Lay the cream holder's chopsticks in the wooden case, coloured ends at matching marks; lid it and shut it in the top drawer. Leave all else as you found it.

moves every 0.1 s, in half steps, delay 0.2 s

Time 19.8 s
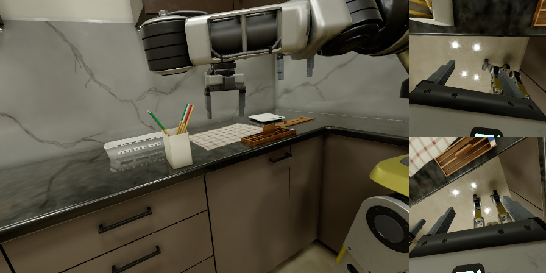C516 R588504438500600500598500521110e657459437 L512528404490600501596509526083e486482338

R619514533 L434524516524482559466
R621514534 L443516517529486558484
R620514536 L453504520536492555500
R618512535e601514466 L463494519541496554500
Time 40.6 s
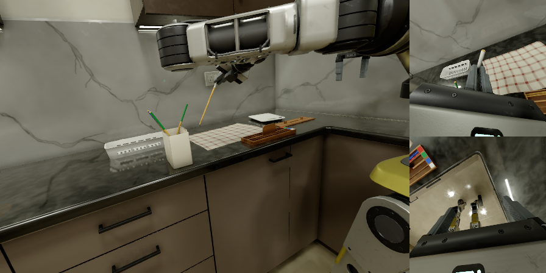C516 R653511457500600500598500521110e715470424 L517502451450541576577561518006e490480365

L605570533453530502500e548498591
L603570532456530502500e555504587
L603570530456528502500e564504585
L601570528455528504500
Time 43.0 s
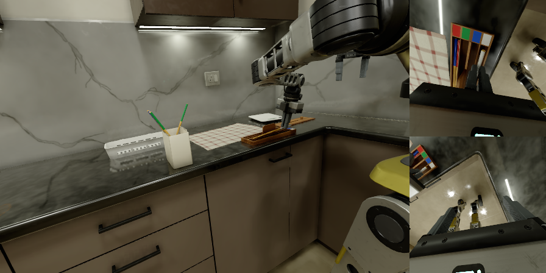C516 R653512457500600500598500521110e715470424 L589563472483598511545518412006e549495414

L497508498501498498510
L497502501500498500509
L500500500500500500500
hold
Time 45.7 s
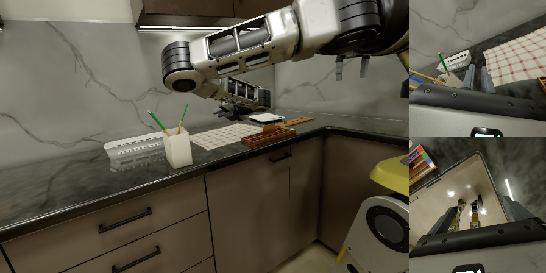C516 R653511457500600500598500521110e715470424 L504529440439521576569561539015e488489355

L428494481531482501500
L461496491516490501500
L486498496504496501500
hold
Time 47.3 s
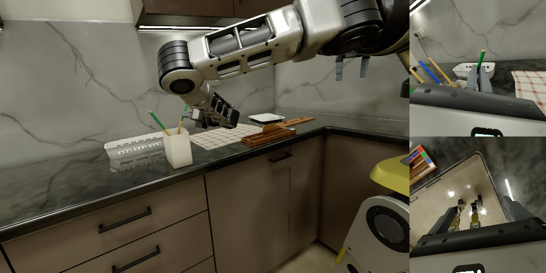C516 R653511457500600500598500521110e715470424 L474526440424496565557543570006e487490350

L509428504502500494500
L514400504504500493500
L514384507504500493500
L514378507500500493500e495466482
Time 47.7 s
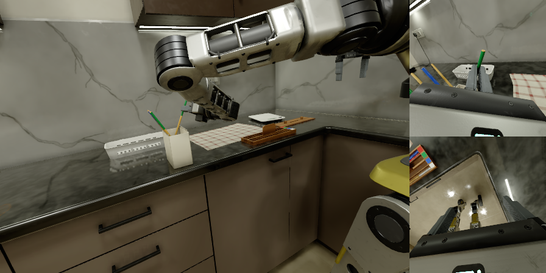C516 R653511457500600500598500521110e715470424 L476516441424499565559540570006e486486346

L519384508496502492500
L546416521481510492500
L572454536464518493500
L590500545454522496500
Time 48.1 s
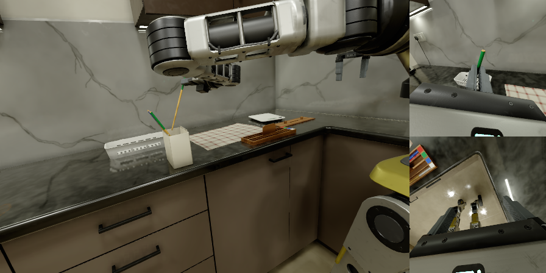C516 R653512457500600500598500521110e715470424 L479492442424503565562537569006e486481344

Re500502500 L599538549451526499500e510484576
L603558551451528499500
L603566551451530499500
L602572548453530498500
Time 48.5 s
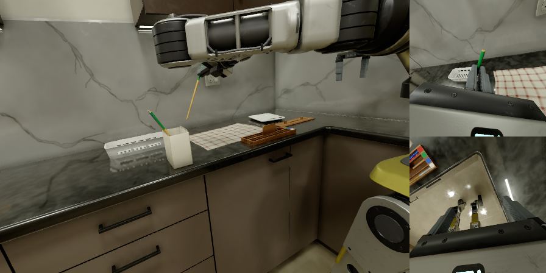C516 R653511457500600500598500521110e715470424 L498491451436528572572553544006e487478356

L602574546455530499500
L601574543455530499500e541496582
L601574540455530499500e550498584
Re500500500 L600574537457530500500e557502581
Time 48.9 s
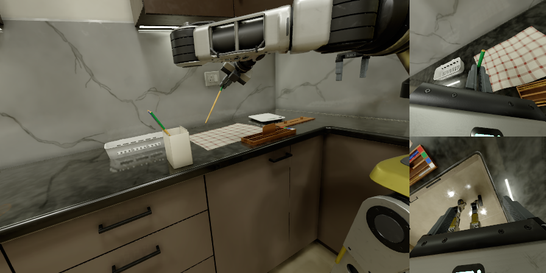C516 R653511457500600500598500521110e715470424 L521506462453554570578562505006e494477375

L601576536457530500500
L599572535457530500500
L601572533456530502500
L603572530456530502500
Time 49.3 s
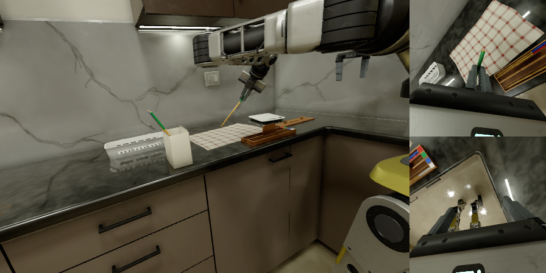C516 R653512457500600500598500521110e715470424 L543523471467576556575557466006e506478393

L601570528456532502500
L593562523458530501500
L585556520462528503500
L573548520466524504500
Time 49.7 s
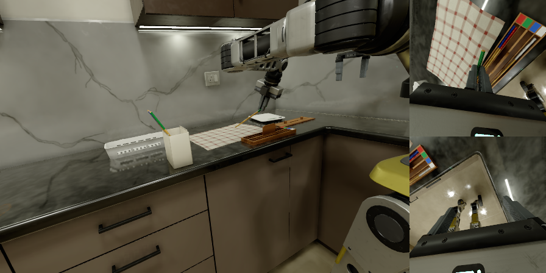C516 R653511457500600500598500521110e715470424 L566539478477591533562540433006e527483409

L563538517472520503500
L539524509483514501500
L515510503493506500500
hold
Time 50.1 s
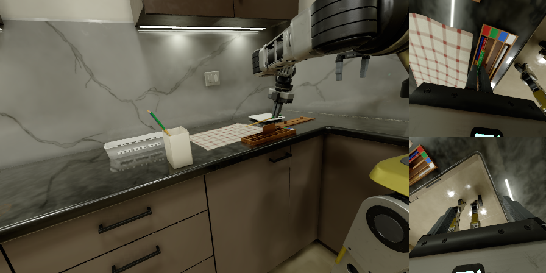C516 R653511457500600500598500521110e715470424 L583550482479597511547520414006e554488416

hold
L499502502
L497514501499496504500
L496530499497496508500
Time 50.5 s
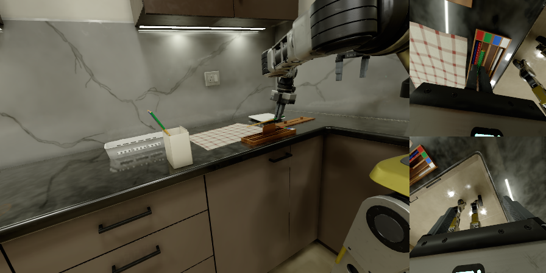C516 R652511457500600500598500521110e715470424 L585551482479597508545517412006e559489416

L496546499
L497552498501498498500
L496542495502498497500
L496528495502500497500
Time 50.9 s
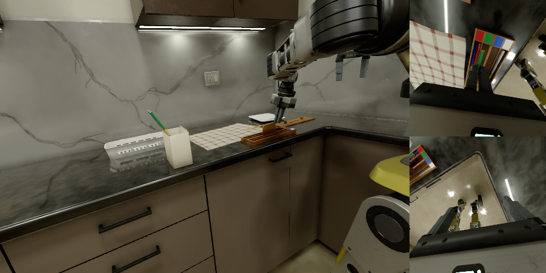C516 R653511457500600500598500521110e715470424 L584557482476597507545517413006e563492416

L498516496
L498508496501500498510
L498504499501500498509
hold
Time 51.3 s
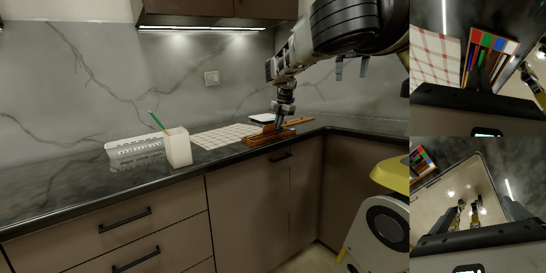C516 R653511457500600500598500521110e715470424 L583564481478597508546518413006e560496415

L500500500
hold
hold
L498462499e486474507
L492426497501498498500e461454508
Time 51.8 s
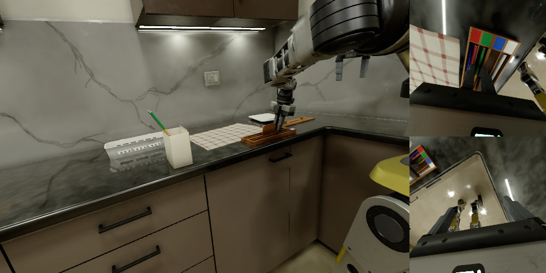C516 R653511457500600500598500521110e715470424 L583565481479597508547518413015e560496415

L476406489506488494500e427446502
L459404478512478489500
L444418468522468485500
L434438459527462482500
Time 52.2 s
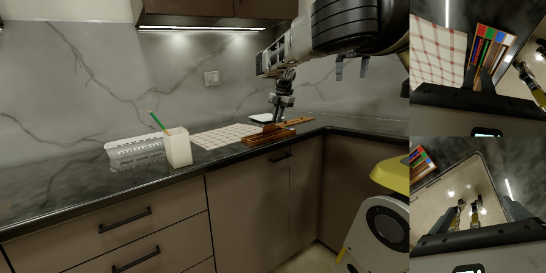C516 R653512457500600500598500521110e715470424 L581551480480597510550519416015e551488416

L424452452529460481500
L415460447529458481500
L410468443531458482500
L408474439531458482500
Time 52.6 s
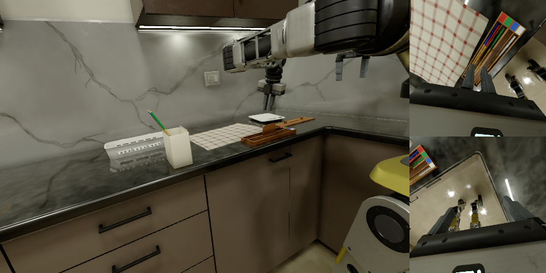C516 R653511457500600500598500521110e715470424 L567536471488596525573526436015e523482406

L405478437531458482500
L403482436533458483500e421502381
L404486434534458484500e433498372
L403488433534458484500
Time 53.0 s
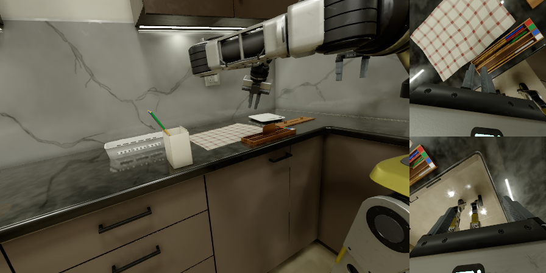C516 R653511457500600500598500521110e715470424 L546530458489589544592526470015e499483384

L398490433532458485500
L397492432532458485500
L397494432534458484500
L395492431536458485500
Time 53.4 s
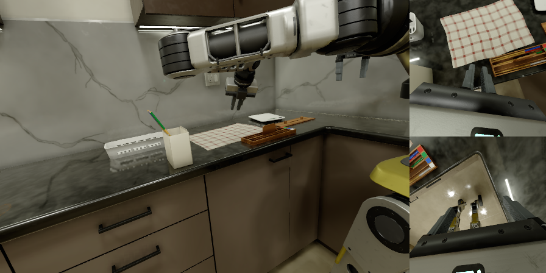C516 R653511457500600500598500521110e715470424 L524527443482577562598517507015e487483354

L396494429535458487500
L396496429534458484500
L393496429534460484500e538476396
L392496428536460485500
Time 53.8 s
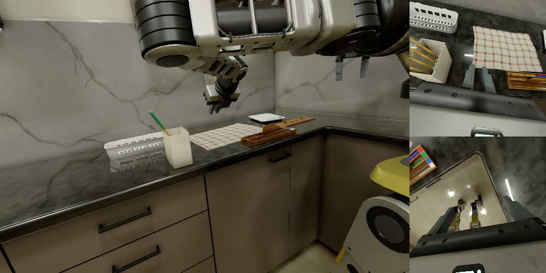C516 R653511457500600500598500521110e715470424 L501525427469561573592500540015e488478324

L393494429538460487500
L394494432538460487500
L409496442532466488500
L430496454525474490500
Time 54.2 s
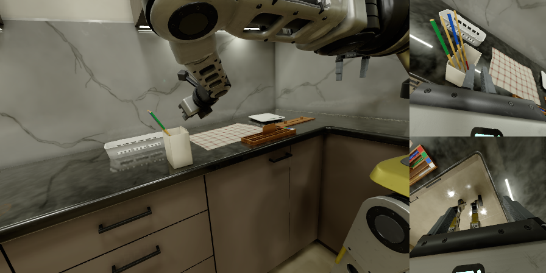C516 R653511457500600500598500521110e715470424 L478524412452545575574475562015e497474303

L458496472516484494500
L483500489
hold
hold
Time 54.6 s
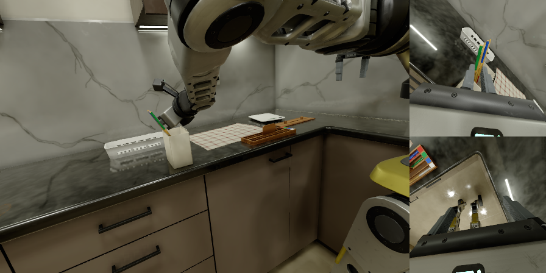C516 R653511457500600500598500521110e715470424 L462523401440535572559457569015e503479295

L492504516
L482510531500498500500
L476514532
L480512527
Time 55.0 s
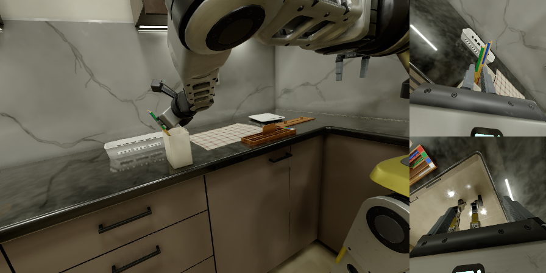C516 R653511457500600500598500521110e715470424 L461524402440534572558457569015e502480296

L486508517
L492504509500500500485
hold
hold
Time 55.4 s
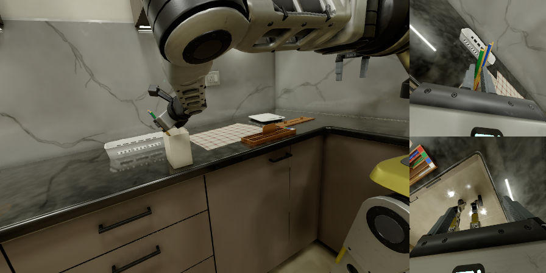C516 R653511457500600500598500521110e715470424 L457526408439534572558457569015e498481302

hold
L502494501499500502500
L505464503496500509500
L509430504493500517500
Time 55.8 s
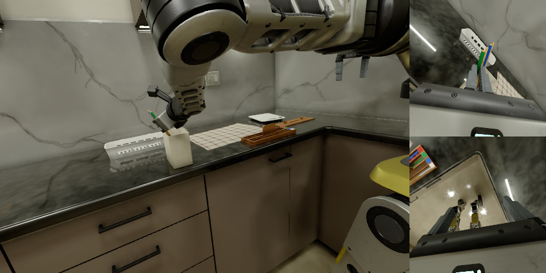C516 R653511457500600500598500521110e715470424 L456527409439534572558457569006e497481303

L516402505489500524500
L521384509488500528500e505486496
L526380512488500528500
L532384517487502527500
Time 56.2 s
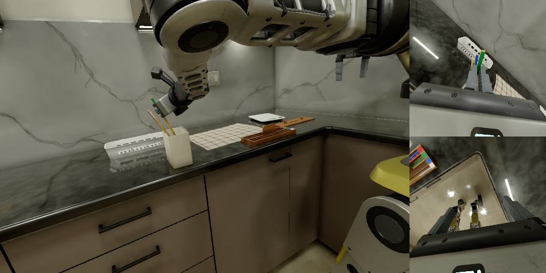C516 R653511457500600500598500521110e715470424 L459513410436531570562468571006e498477302

L554406531482512524500
L575436547476522518500
L589480561470530513500
L598518569466536511500
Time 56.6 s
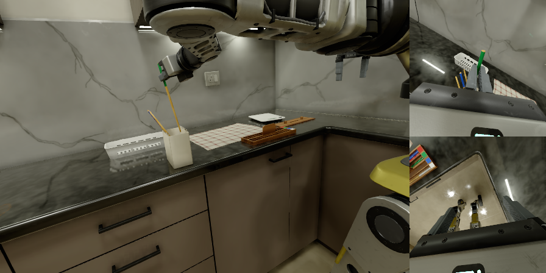C516 R653511457500600500598500521110e715470424 L467488414433525570569489571006e497475304

L598540572465538510500
L598550569465536510500
L596554568463536512500
L596556566463536512500
